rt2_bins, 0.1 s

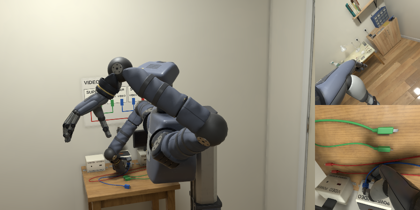R 194 -683 40, -48 -87 -9, 9 5 -99, 1, tips 15 36 124, 16 58 125, 6 45 63, -10 43 56, -22 42 51. L 337 403 548, 0 0 -100, -100 0 0, 96, tips 15 12 123, 21 -106 124, 4 -106 125, -13 -107 122, -28 -104 102. Base. Camera 254 1545 880, -11 -97 -21, -99 12 -3

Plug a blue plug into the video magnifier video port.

0 128 127 128 128 128 128 255 128 131 127 128 125 127 128 128 128 128 128 128 128 128 128 128 128 128 128 128 128 0 128 128 128 128 128 128 128 128 128 128 128 128 128 128 128 128 128 128
